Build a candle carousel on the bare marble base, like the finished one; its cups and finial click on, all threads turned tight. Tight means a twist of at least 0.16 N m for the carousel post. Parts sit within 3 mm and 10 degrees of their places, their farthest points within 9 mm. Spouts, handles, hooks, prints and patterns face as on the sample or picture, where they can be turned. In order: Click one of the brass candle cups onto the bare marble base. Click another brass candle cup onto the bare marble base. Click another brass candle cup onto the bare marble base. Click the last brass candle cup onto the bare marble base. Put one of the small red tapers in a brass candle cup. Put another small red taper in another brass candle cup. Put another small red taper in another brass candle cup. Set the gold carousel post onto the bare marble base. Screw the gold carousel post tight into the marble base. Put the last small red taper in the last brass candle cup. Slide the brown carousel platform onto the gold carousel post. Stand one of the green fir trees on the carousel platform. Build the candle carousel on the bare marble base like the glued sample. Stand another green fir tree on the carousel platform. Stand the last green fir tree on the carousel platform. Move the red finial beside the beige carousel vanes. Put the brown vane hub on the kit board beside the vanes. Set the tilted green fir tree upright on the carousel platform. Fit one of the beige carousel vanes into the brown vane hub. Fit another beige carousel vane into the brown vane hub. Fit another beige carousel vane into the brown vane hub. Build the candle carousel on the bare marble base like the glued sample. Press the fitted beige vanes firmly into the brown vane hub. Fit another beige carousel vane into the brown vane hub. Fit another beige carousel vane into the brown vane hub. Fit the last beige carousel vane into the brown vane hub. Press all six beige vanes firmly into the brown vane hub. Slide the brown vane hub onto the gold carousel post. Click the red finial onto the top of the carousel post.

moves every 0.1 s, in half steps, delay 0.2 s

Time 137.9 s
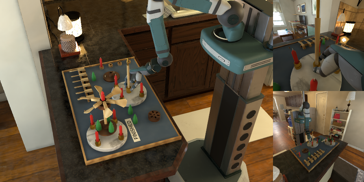C540 R490758567457577452425499566008t512532623i515566626m507544566e523631576

R503502504492506507500t510538481m500501498
R502502505496504504500
hold
hold
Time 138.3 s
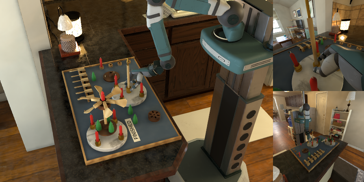C540 R490758567450570449429500570008t512532623i515566626m507544564e521636576

R500500500500500500500
hold
hold
hold
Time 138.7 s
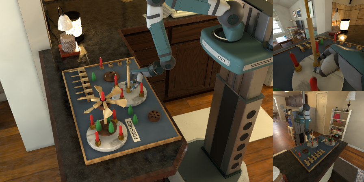C540 R490758567449570449429500570008t512532623i515566626m507545563e521637576

Rt509533485i506464483
R501500503t504515495i502484495
R500500504t500499500i500501500
Rt500497500i500503500
Rt500496500i500504500
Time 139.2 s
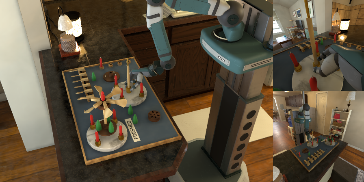C540 R490758567449570449429500570009t513532623i516567626m507545563e521637576

Rt501490500i500507499m500499504
Rt502490501i499504500m500500506
Rt502494501i500501500m500500506
Rt502499500m500500506
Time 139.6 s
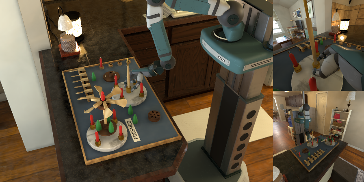C540 R490758568449569449429500571019t513524624i516573625m507544565e521637576

Rt501501500m500499505
Ri500499500
Rm500500502
hold
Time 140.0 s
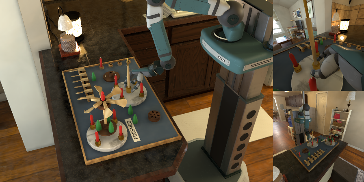C540 R490758568449569449429500571022t515521624i516573626m507543573e521637576

hold
R500494500
R500484500
R500464500
R502442501
R500420500
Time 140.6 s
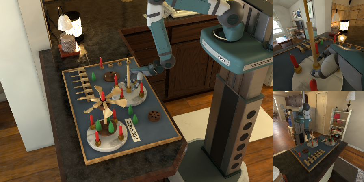C540 R490755568449569449429500571022t515521624i515572626m507543574e522635576

R500406500
R500398500
R500394500
R498394499499500497500
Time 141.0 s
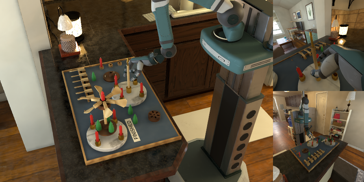C540 R490737568449570449429500571022t515521624i515572626m507543574e529618576

R498396499499500493500
R498398499501500489500
R497404501501500489500
R494420508504500493500
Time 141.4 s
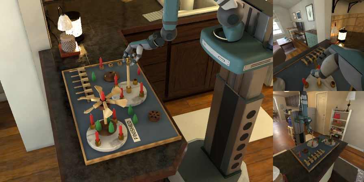C540 R490715568451571449429502571022t515521624i515572626m507543574e548595576

R487442518507498499500t500501500i500498500
R477470529512498504500i500499500
R470494538516496504500i500499500
R461522550521494497500t500501500
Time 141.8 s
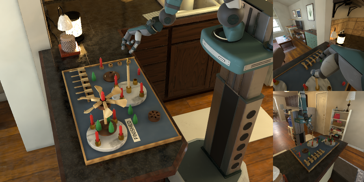C540 R488700571454575452429502570021t515522624i516571626m507543574e569582576

R453542562524494492500i500499500
R448554568526492488500t500505499i500494499m500500499
R447558570525492486500t500502500i500498500m499500500
R448560572526490484500t500507499i500493499m500500499
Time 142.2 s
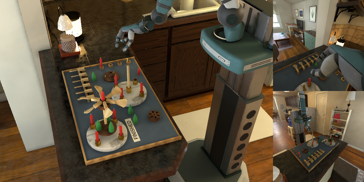C540 R480706582458583462426493567019t515522624i516571626m507543574e563585579

R450558573526488484500t500498500i500501500m500500501
R450558573523488485500t500504499i500495499m500501500
R448560572521486484500t500498501i500501501m500500501
R449560571521486484500t500503500i500496500m500500499
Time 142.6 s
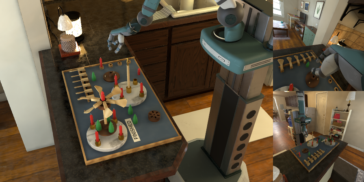C540 R469719597472593476420491559014t515526624i516566625m506543574e550594586

R449560571521484484500t500499501i500502501m500500501
R451558571520482483500
R452556570520482483500t500500501
R455552563516484486500i499500500
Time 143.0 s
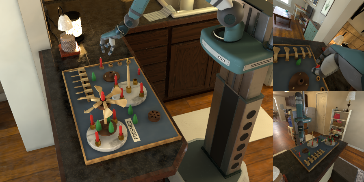C540 R458732612486598488412493548012t515527624i516565626m506544574e539607593

R462546553513486488500t500501500
R474538538509490491500
R483530525507492495500
R491520513
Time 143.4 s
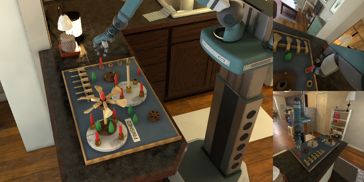C540 R450743625498600498407499537013t515527625i515567626m506544574e532621600

R497512505
hold
hold
hold
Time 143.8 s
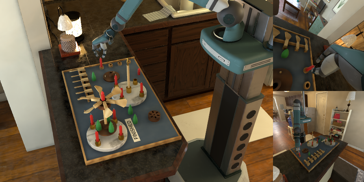C540 R448747627500600500406500534013t515527625i515566626m506544574e530627601

R500500500
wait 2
R500504500
R500510500
R500520500
R500528500
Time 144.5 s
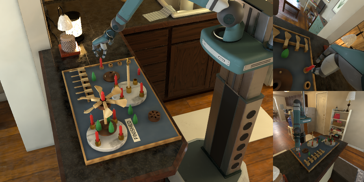C540 R448748627500600500406500534013t515527625i515566626m506544574e529627601

R502530501
R500526500t500506500i501493500
R500518500
R500510500i501493500
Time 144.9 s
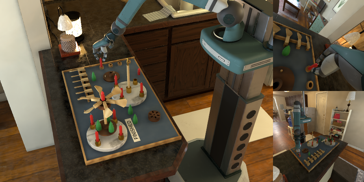C540 R448753627500600500406500534012t515528625i515566626m506544574e528631602

Rt500505500i501493500
R500502500t500505500i501493500
Rt500503499i500495498
Rt500509497i501490496m500500498
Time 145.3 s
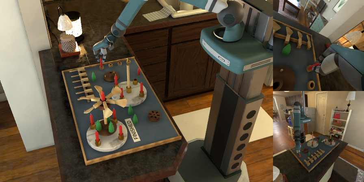C540 R448755627499600500406499534002t515533625i516558627m506544574e527633602

Rt501516494i502485493m500500497
Rt502518493i503483493m500500497
R502494501t502518494i503482493m500500497
R502486501m500500497
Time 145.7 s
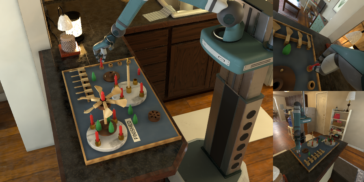C540 R448755627500600500406500534001t515535624i516557626m506544572e527633602

R506474496m500500497
R513466488500498500500m500500497
R530462472
R546462458499496497500m500500497
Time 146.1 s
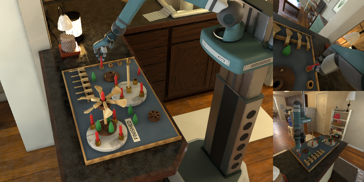C540 R449751627499600500406499534000t515535624i516556626m506544569e528631602

R561458446501494498500
R572456437500492500500m500500497
R576460433500492500500
R578466429499490497500
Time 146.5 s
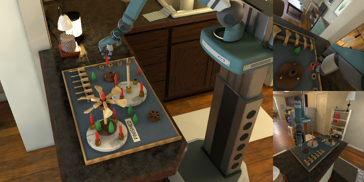C540 R460743617500600500405499531001t515535624i516556626m507544566e533618598

R580478426499490497500m500501498
R582488425498490499500
R582500425498488499500
R578506429501488498500
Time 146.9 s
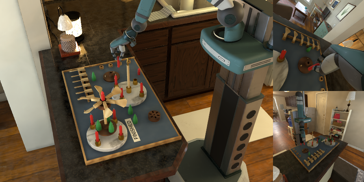C540 R477737602500600500403500524001t515535624i516556626m507545563e540605591

R567510437501488498500
R556512447498490499500
R540516460498492499500
R524518474
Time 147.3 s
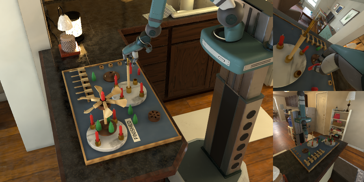C540 R493738588500600500401500515001t515535624i516556626m507545563e544600585

R511516487
R503512495
hold
R500502500500498500500
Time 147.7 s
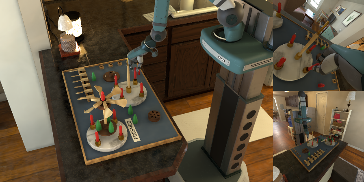C540 R497741584500600500401500513001t515535624i516556626m507545563e542602582

hold
hold
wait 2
R500500500500500500500
hold
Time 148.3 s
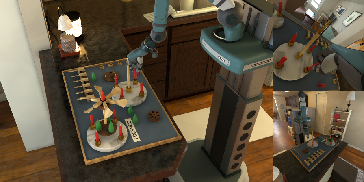C540 R497742584500600500401500512001t515535624i516556626m507545563e541602582

hold
R498502499501498498500t504524490i505477489
R496506498502498496500t504526489i505475488
R496510498501498498500
R498512499t504526489i505475488
R500512500
R500512500
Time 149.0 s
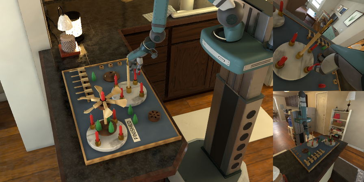C540 R497743584501600501401501511000t515535624i516556626m507545563e540603582

R500512500
R500516500
R500518500
R502518501
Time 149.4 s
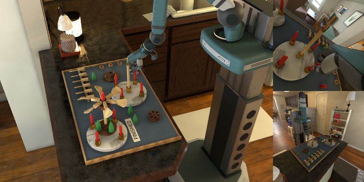C540 R497745583501600501401501511000t515535624i516556626m507545563e539605582

R502518501
R502518501
hold
hold
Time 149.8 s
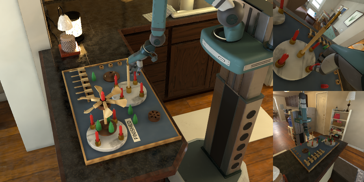C540 R497747583501600501401501511000t515535624i516556625m507545563e537607582

R500514500
hold
Rt502520493i504480492
R500508500t500507498i501493498
R500502500t500499500i500501500
Rt500497500i500503500
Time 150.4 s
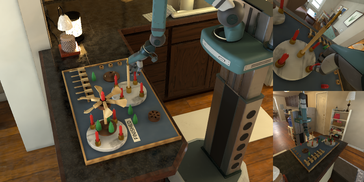C540 R497748583501600501401501511001t515535624i516556626m507545563e537608582

Rt500496500i499505500
Rt500493500i499509500m500498503
R500498500t500495500m500497505
R500494500t500498500i500504500m500500506
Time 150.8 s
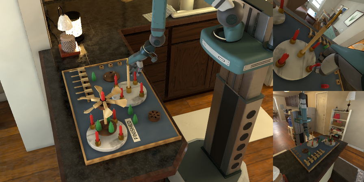C540 R497748583501600501401501511007t515531624i515560626m507545563e537608582

R500486500m500500504
R499468502i500499500
R496454504498502499500m500500502
R488454510496508500500m500500502
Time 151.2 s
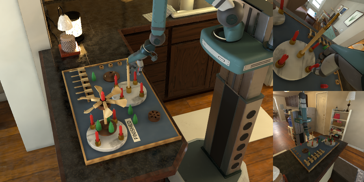C540 R497746583501600501401501511012t515528624i515566626m507543569e538606582

R479464516494514504500t500499500i500501500m500500502
R465486525490520506500m500500502
R457506532487526504500t500498500i500502500m499500502
R453522537486528506500m499500502
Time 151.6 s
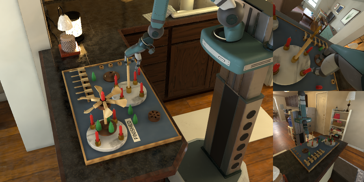C540 R493737586500600497402500518012t515527624i515566626m507543571e544599582

R451530540485530508500t500497500i500502500m500500502
R449536539484530510500
R448536541484530510500t501497500i500503499
R447536543484530510500
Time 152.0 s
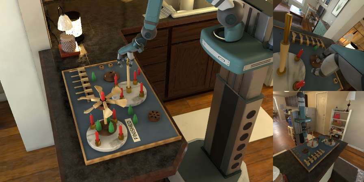C540 R483742593493599486408499538016t515525624i515569626m506543573e539605587

R447536543484530510500t500498500
R451534540484528510500
R458532535487524509500i500501500
R468530529489518508500t500499500
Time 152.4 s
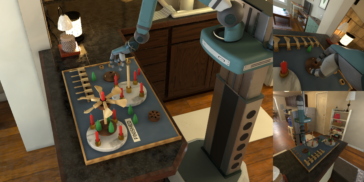C540 R471750601483596477418499558020t515522624i515571625m507543574e533616592

R479526521493512505500
R490518511496506503500
R498512504
hold
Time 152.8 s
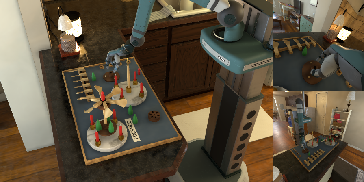C540 R464755606475593472426500567021t515522624i515572625m507543574e529624595

hold
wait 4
R500506500
R500512500
R499522502
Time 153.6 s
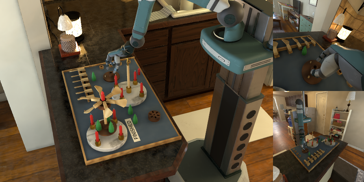C540 R464756606475593472426500567021t515522624i515572625m507543574e528626596

R501526503t500505500i500497500
R501520503
R500512500t500505500i500497500
R500506500t500504500i500497500
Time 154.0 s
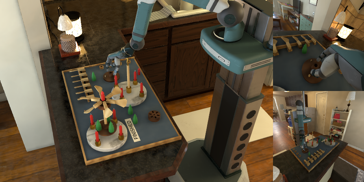C540 R464761606475593472426500567020t515522624i515571625m507543574e527629596

Rt500504500i500497500
Rt500504500i500497500
Rt500504500i500497500
Rt500501500i499500500
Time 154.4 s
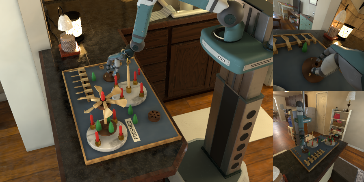C540 R464762606475593472426500567012t515528624i516567625m507543574e526631596

R500498500t500508497i500493498m500500499
R500494500t501515495i502485496m500500497
R500484500t501519493i503480493
R500464500i503481494m500500497
R500440500t502518494i503481494m500500497
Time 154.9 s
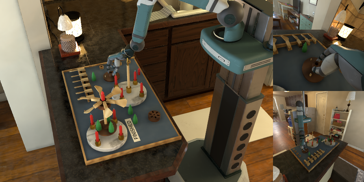C540 R464762606475593472426500567008t515532624i515566625m507543573e527630596

R501418498m500500497
R503404495m500500497
R508398488500498500500m500500497
R513398478500496500500
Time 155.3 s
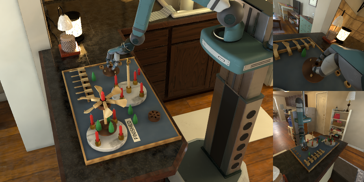C540 R464750606475593472426500567007t514532624i515565625m507543569e531620595

R519402467500494500500t503518494m500500497
R525408459500492500500
R530412453500492500500
R533416447498490499500m500501499
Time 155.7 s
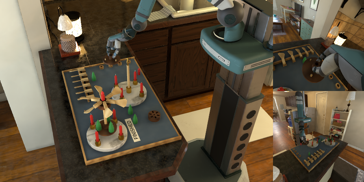C540 R467728602475593472425500566007t514532624i515565625m507543565e543602590

R536420442499490497500
R539424437499488497500
R541432431500486500500
R543440428500484500500
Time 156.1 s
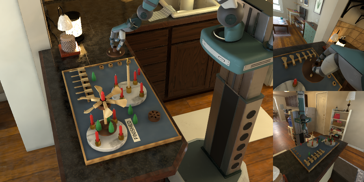C540 R474710591477593470420500561007t515532624i515565625m507544563e558588583

R542454429498484499500
R537470436498486499500
R529490447498488499500
R521510459498490499500
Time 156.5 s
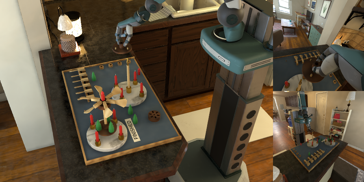C540 R484697577480593469415499552007t515532624i515565625m507544563e574580577

R513526473
R507534486500496500500
R502528492
R500516496
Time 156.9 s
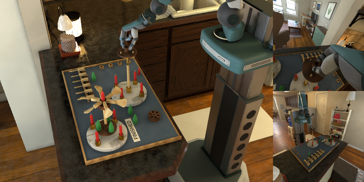C540 R489698569483593467411500546007t515532624i515565625m507544563e576579575

hold
hold
hold
hold
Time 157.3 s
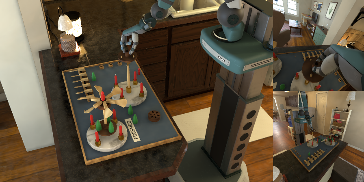C540 R489702568483593467411500545007t515532624i515565625m507544563e573580575

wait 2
R502504501
R502510501499500502500
R500520500
R500530500501500503500
R499538502
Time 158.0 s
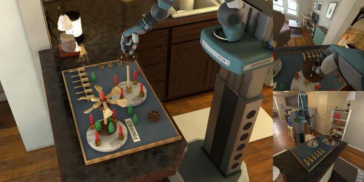C540 R490703568482593467411499545007t515532624i515565625m507544563e572581575

R499540502
R500536500
R500528500
R500524500
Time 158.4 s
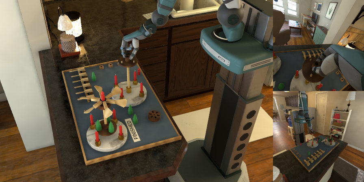C540 R489711568481593467411498545007t515532624i515565625m507544563e564584575

R500522500
R500532500
R500542500
R500554500
